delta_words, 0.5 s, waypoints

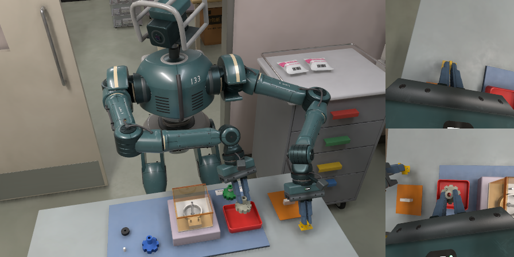R 131 818 720, 20 87 -44, -91 0 -42, 16. L 325 869 669, 8 86 -51, -99 -1 -17, 5. Base. Camera 927, -2 60 80, 100 3 0

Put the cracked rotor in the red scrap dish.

R left 1 down 23 near 1 tipaway 0 close 16 L right 0 close 5 B500500500
